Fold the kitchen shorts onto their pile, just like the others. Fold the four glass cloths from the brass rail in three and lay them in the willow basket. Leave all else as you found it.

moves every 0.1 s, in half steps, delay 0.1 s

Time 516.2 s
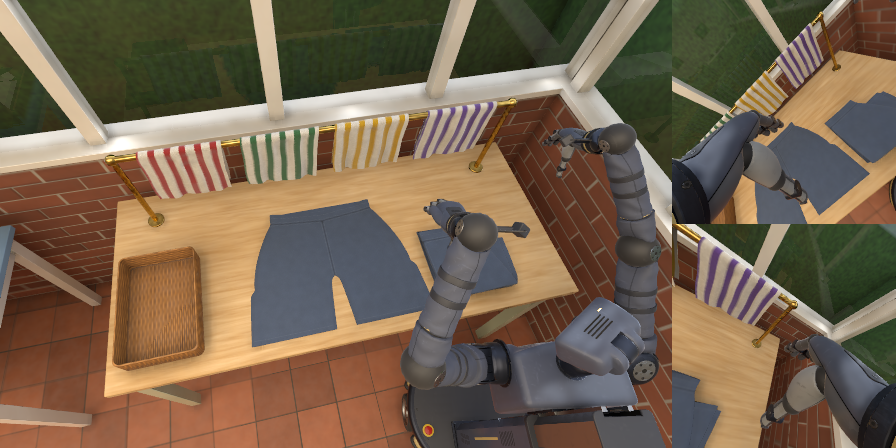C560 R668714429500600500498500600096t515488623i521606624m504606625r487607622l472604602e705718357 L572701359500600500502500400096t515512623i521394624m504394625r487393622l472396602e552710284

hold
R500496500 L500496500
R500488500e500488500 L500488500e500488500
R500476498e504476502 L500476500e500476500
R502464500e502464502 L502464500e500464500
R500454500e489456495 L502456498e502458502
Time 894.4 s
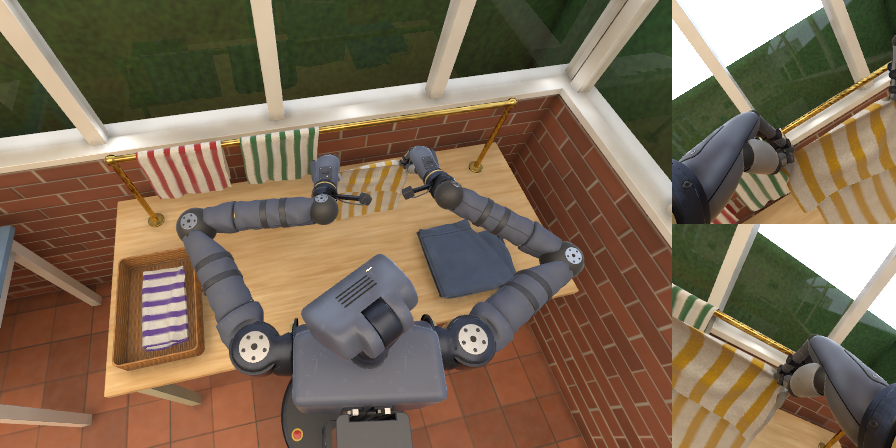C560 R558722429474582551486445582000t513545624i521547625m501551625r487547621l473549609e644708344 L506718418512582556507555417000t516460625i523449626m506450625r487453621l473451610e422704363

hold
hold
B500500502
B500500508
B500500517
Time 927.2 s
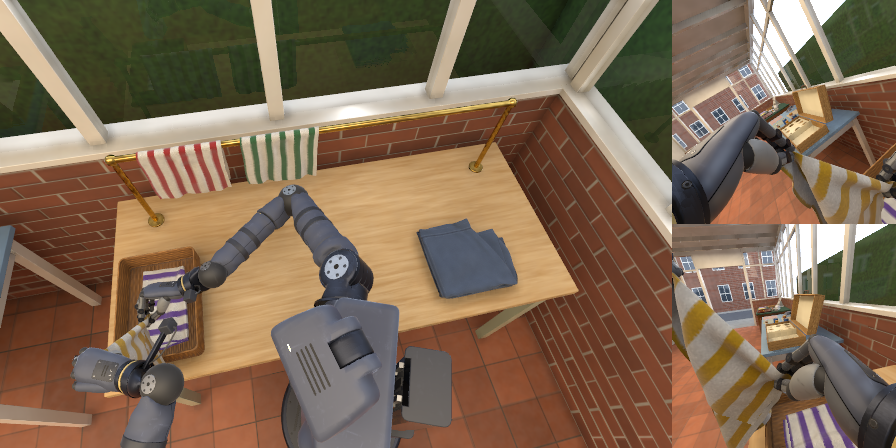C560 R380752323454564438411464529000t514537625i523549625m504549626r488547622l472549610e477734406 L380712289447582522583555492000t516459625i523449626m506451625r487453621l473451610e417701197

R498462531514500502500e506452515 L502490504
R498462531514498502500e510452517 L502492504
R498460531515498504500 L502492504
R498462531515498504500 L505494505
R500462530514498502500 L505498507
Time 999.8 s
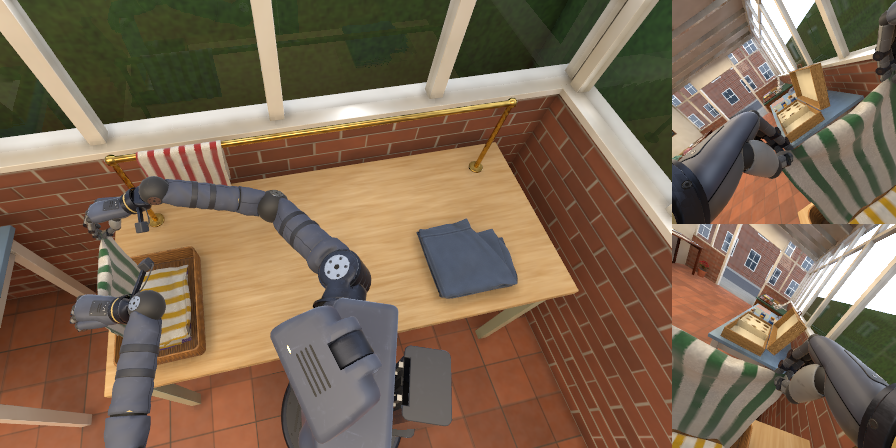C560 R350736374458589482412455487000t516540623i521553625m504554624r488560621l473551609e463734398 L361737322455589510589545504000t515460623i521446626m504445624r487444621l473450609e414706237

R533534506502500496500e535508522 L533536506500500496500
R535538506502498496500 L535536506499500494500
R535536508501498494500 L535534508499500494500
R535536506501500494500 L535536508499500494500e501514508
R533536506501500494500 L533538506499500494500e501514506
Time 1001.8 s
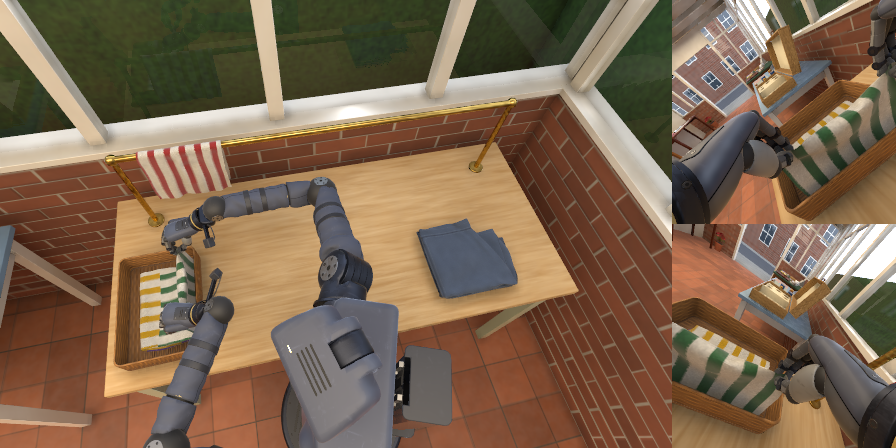C560 R386775381474595486406472484000t516540623i521553625m504554624r488560621l473551609e498737412 L397776329472596509596528502000t515460623i521447626m504445624r487444621l473450609e419734245

R512514503502498498500 L512514503500500498500
R508508501 L508508499
hold
hold
hold
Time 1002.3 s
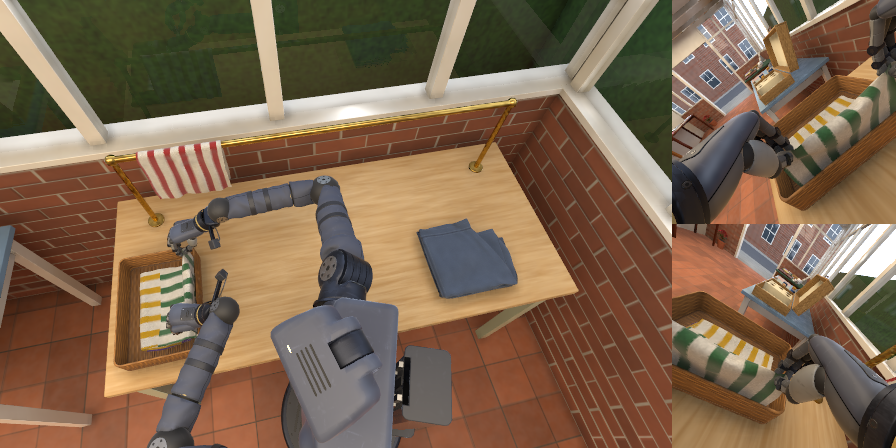C560 R387777381475596487405473483000t516540623i521553625m504554624r488560621l473551609e499737413 L398778329472596508596528502000t515460623i521447626m504445624r487444621l473450609e419735246

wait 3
L500500500
hold
hold
R498496500 L498496500
R494490499498502502500 L494490499
R490482497 L488480497500500502500
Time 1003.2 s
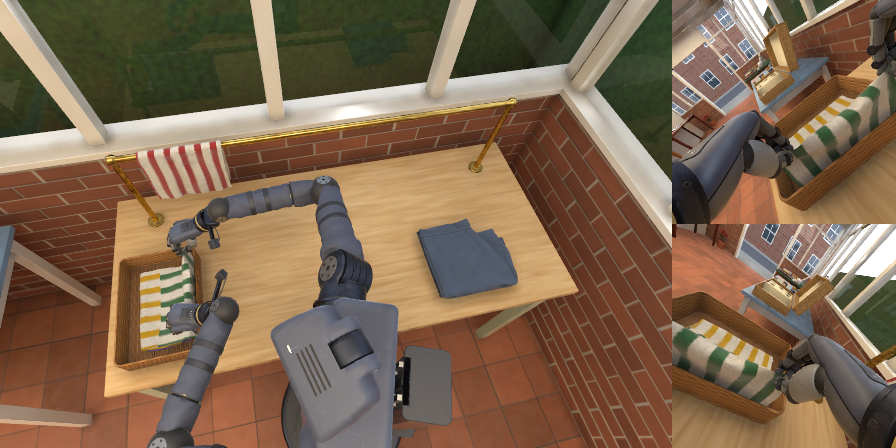C560 R387776381474596486405472483000t516540623i521553625m504554624r488560621l473551609e499737413 L397777329472596508596528502000t515460623i521447626m504445624r487444621l473450609e419734246

R485476496500500502500 L485474496500500504500
R479468496500500504500 L481470494500500504500
R477464495498500504500 L477466495500500504500
R477464493498500504500 L475464495500500504500
R475464493501500506500 L475464495500498504500
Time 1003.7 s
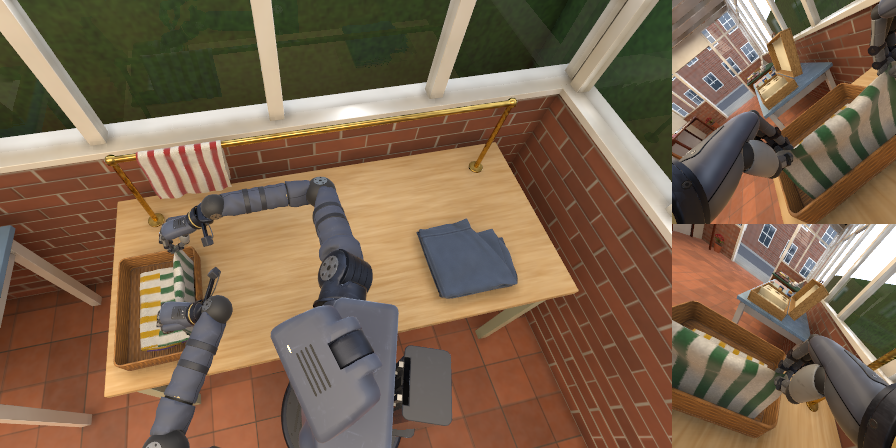C560 R381768380471595485406469484000t516540623i521553625m504554624r488560621l473551609e495737412 L392769328469595509595531502000t515460623i521447626m504445624r487444621l473450609e418730244

R475464495501500506500 L475464493501498506500e493476495
R475464495498500504500 L475464493501500506500e493474495
R475464495498502504500 L475466493500500504500e493474491
R473466493498502504500 L473466493500500504500e495480493
R473466493499500506500 L473466493498500504500e495480493
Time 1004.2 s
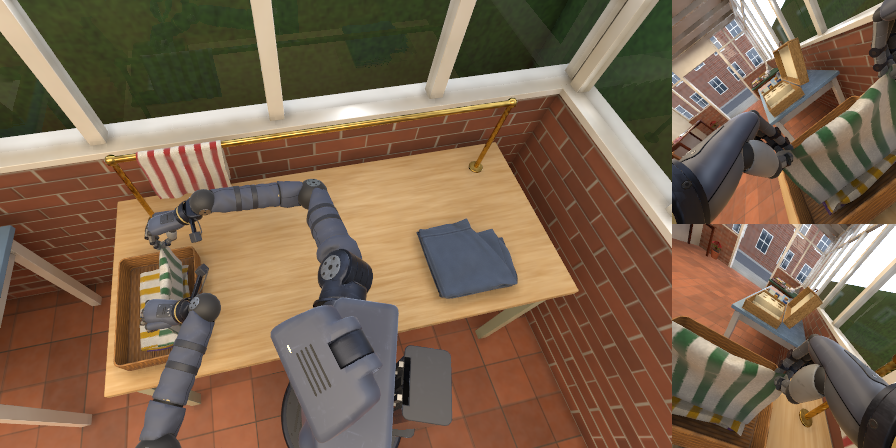C560 R374758379467593485408465485000t516540623i521553625m504554624r488560621l473551609e488738410 L385759326465593509594535503000t515460623i521447626m504445624r487444621l473450609e416724242

R473466493 L473466495499500506500
R473466495500500504500 L473466495501500506500
R473464493499502506500 L473464493501500506500
R473464493499502506500 L473464491501498506500
R473462493499500506500 L473460493501498506500
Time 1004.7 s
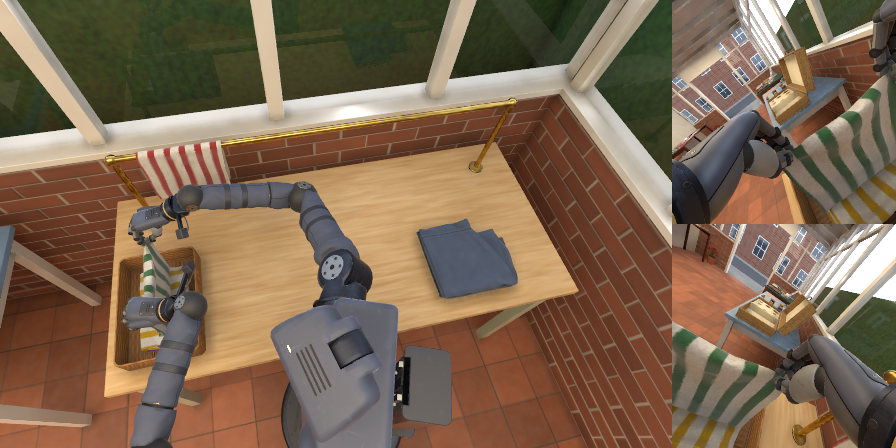C560 R367749377463591484409460485000t516540623i521553625m504554624r488560621l473551609e481737407 L377750325460591508592540503000t515460623i521447626m504445624r487444621l473450609e415719240

R471458495499500506500 L471460495501500506500
R471460493497500506500 L471462493501500506500
R471462493499502506500 L471462491501500506500e497474492
R471464493499502506500 L471462491503500506500
R471466493499500506500 L471466491503500506500
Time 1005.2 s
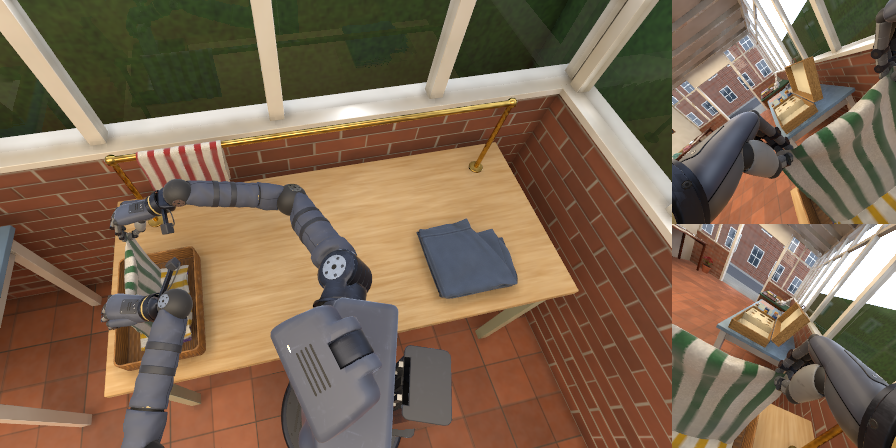C560 R358738376458589483412455487000t516540623i521553625m504554624r488560621l473551609e473736404 L369739323456589509590544503000t515460623i521447626m504445624r487444621l473450609e414714238

R469470492499500506500 L469470494501500506500
R467476492499500506500 L467476494501498506500
R467482494498502504500 L467482492501498506500
R467488492498502504500 L467488492501500506500
R465494492498500504500 L465494492
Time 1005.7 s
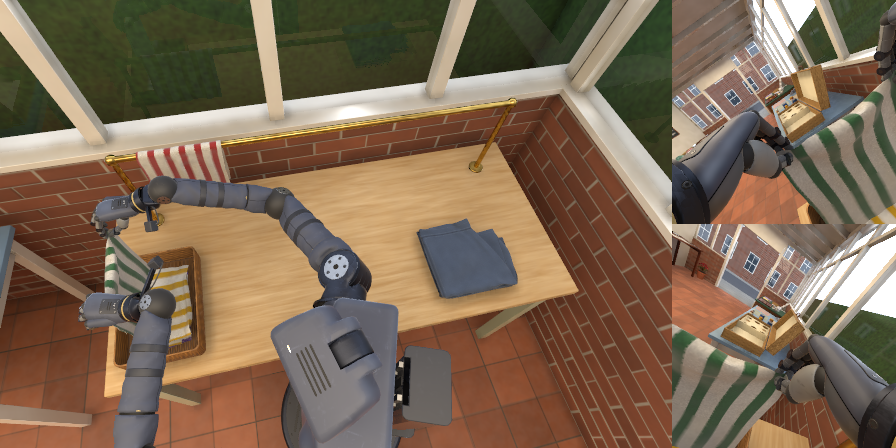C560 R350733374454587482414451488000t516540623i521553625m504554624r488560621l473551609e465734399 L360734321451587509587549504000t515460623i521447626m504445624r487444621l473450609e414712237

R463500492 L463500492
R461504491 L461506491500500502500e498500496
R461508491 L461508491e498500496
R465508492 L465508490e498500498
R473508495 L473508493
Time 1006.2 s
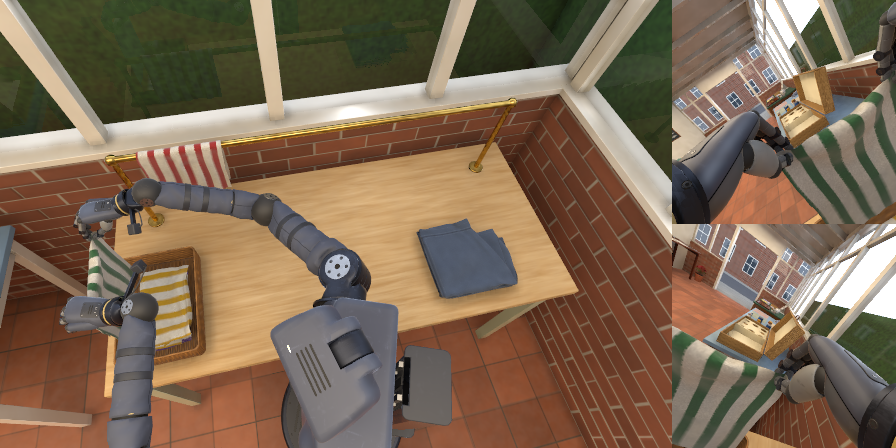C560 R339734372453586481414451487000t516540623i521553625m504554624r488560621l473551609e456733392 L350735319450586509587550504000t515460623i521447626m504445624r487444621l473450609e414712236

R481504496 L481506496
R490504497 L492504499
L498500500
hold
hold
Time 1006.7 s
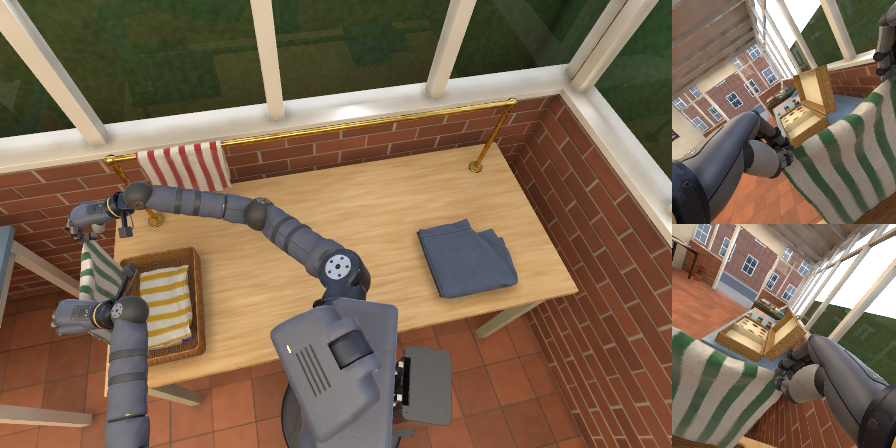C560 R336735371453586481414450488000t516540623i521553625m504554624r488560621l473551609e454733390 L347736319450586510587550504000t515460623i521447626m504445624r487444621l473450609e414712237

hold
hold
hold
hold
hold
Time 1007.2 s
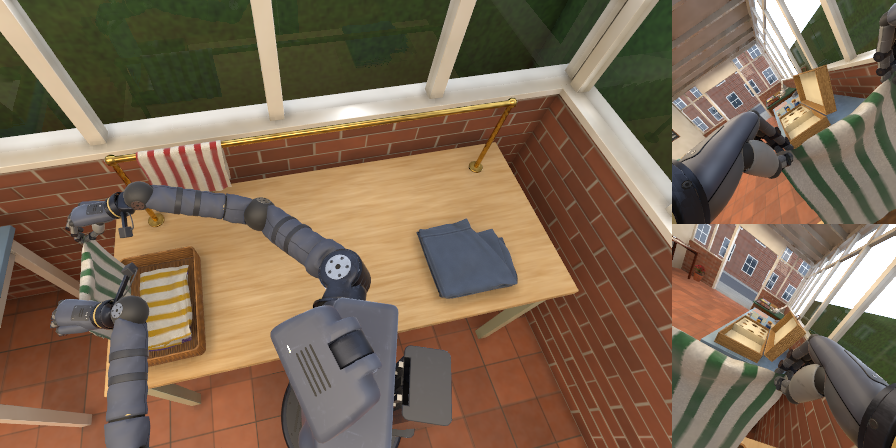C560 R336735371453586481414450488000t516540623i521553625m504554624r488560621l473551609e454733390 L347736319450586510587550504000t515460623i521447626m504445624r487444621l473450609e414712237

hold
hold
hold
hold
hold
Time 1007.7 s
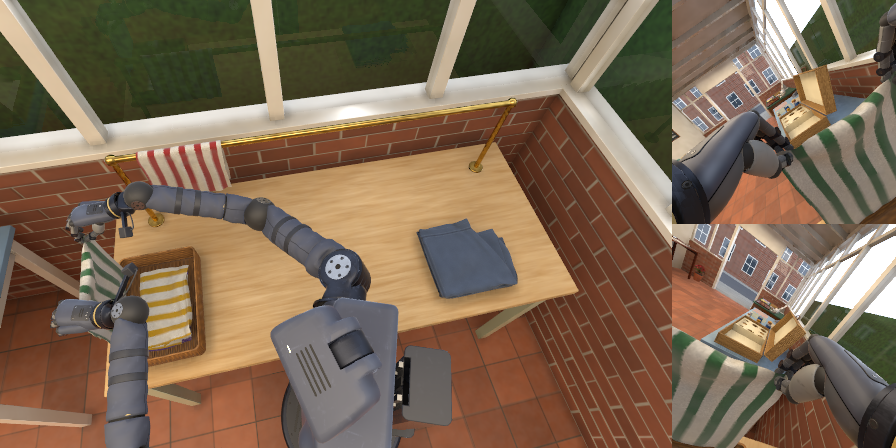C560 R336735371453586481414450488000t516540623i521553625m504554624r488560621l473551609e454733390 L347736319450586510587550504000t515460623i521447626m504445624r487444621l473450609e414712237

hold
hold
hold
hold
hold
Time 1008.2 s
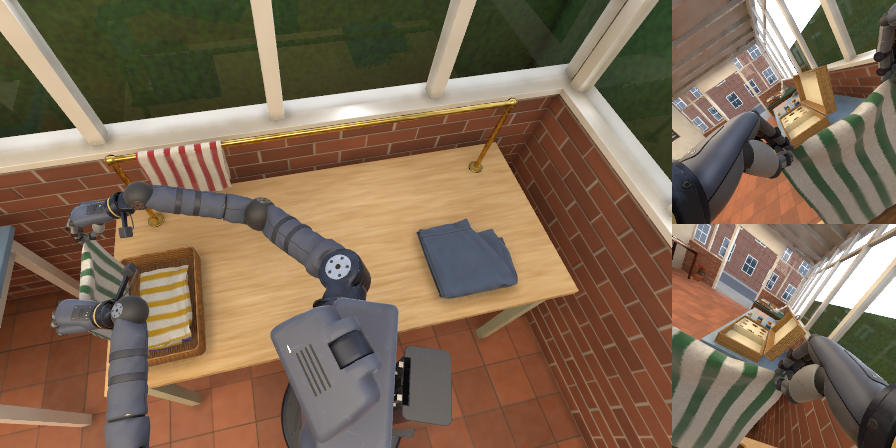C560 R336735371453586481414450488000t516540623i521553625m504554624r488560621l473551609e454733390 L347736319450586510587550504000t515460623i521447626m504445624r487444621l473450609e414712237

hold
hold
hold
hold
hold
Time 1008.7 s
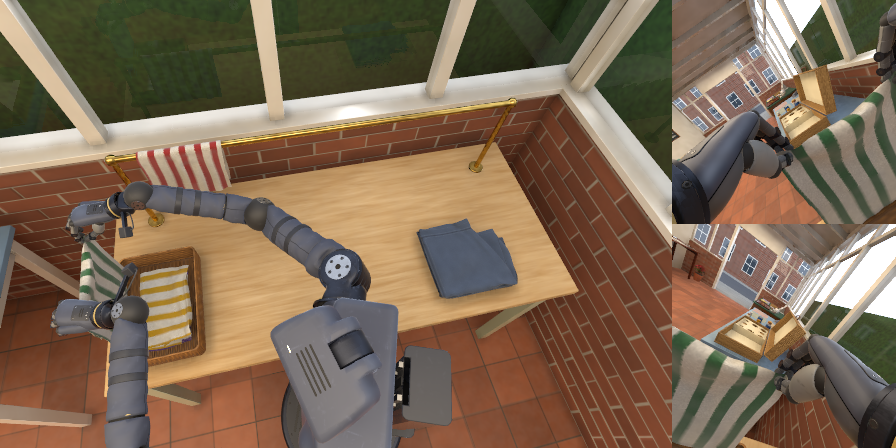C560 R336735371453586481414450488000t516540623i521553625m504554624r488560621l473551609e454733390 L347736319450586510587550504000t515460623i521447626m504445624r487444621l473450609e414712237

hold
hold
hold
hold
hold
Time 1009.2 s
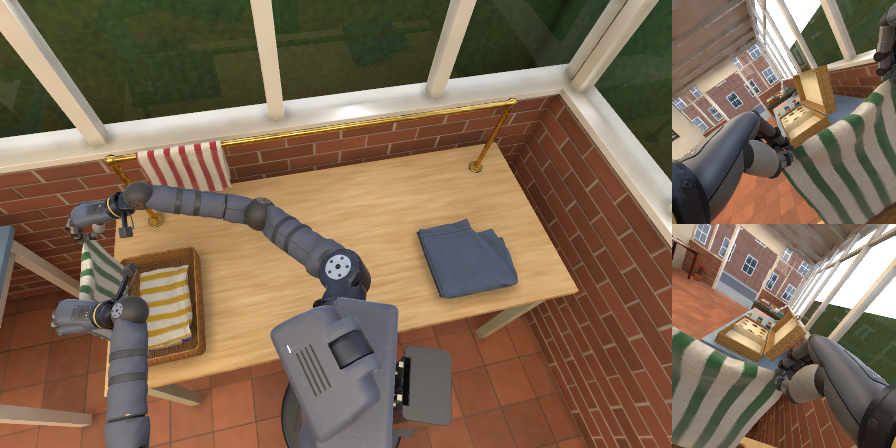C560 R336735371453586481414450488000t516540623i521553625m504554624r488560621l473551609e454733390 L347736319450586510587550504000t515460623i521447626m504445624r487444621l473450609e414712237

hold
R502506500 L500506500
R502514500 L502514500500500498500
R502522502500500498500 L504522500
R506524501 L506526501500500498500
R512522503500500498500 L512524503500500498500
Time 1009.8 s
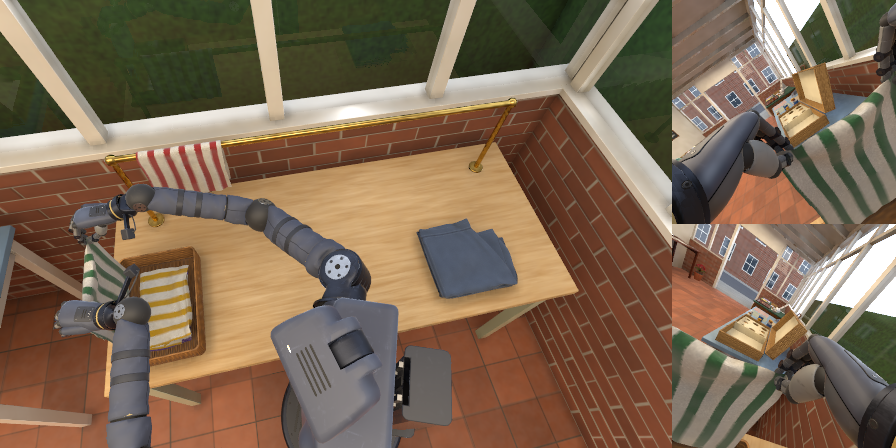C560 R337739371454587481414451488000t516540623i521553625m504554624r488560621l473551609e455735390 L348740319451587509587549504000t515460623i521447626m504445624r487444621l473450609e414715237

R521518504502500498500 L521518504500500496500
R531512506502500496500 L531512506
R539508507 L537508508500500498500
R539508507500500498500e536502530 L541508507500500498500
R537508508500498496500e533500526 L539508507502500496500
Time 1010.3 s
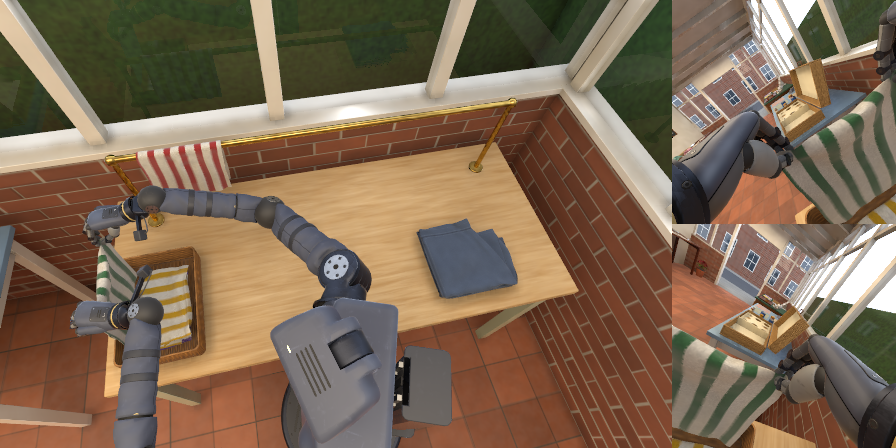C560 R345743373455588482413453488000t516540623i521553625m504554624r488560621l473551609e462737396 L356744321453588509588547504000t515460623i521447626m504445624r487444621l473450609e414717237

R537508508 L535508508
R537508506502500496500 L535508508500502496500e500498502
R535510506502500496500 L535510506499502494500e500498502
R533510506502498496500 L533510506499500494500e501500508
R531514506502498496500 L533514506
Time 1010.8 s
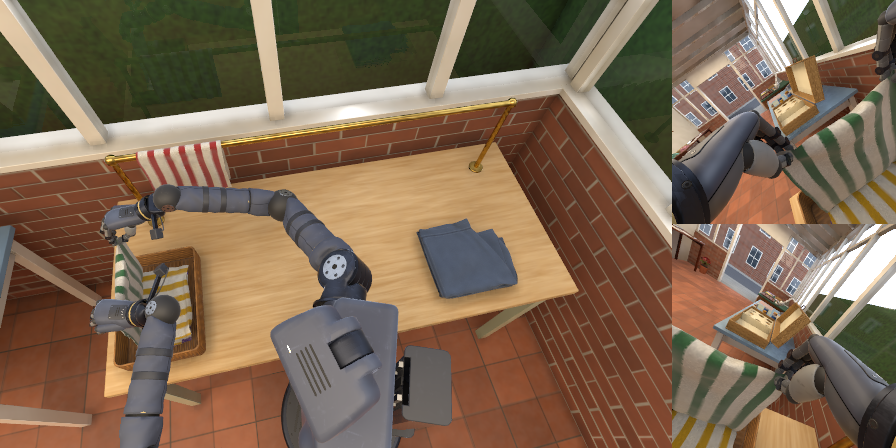C560 R355745375459589483411456486000t516540623i521553625m504554624r488560621l473551609e470738402 L365746322457590510590543504000t515460623i521447626m504445624r487444621l473450609e414717237

R531518506501500494500 L531516506500500496500
R529520507 L529520507497500494500
R529522505502500496500 L529524507497500494500
R529524505502498496500 L529526507500502496500
R527526505502498496500 L527526505500502496500
